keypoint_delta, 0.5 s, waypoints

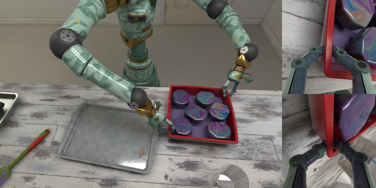R 73 555 250, 62 73 -30, 76 -65 -1, 0, tips 0 -3 95, 0 5 97. L 305 559 395, -39 70 -60, -88 -47 2, 0, tips 0 5 96, 0 -5 97. Camera 1463, -4 80 59, 100 5 0

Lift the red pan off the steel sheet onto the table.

R500501499500500501500500501t500525480i500465458 L500502501500499500500499500t500473478i500535458
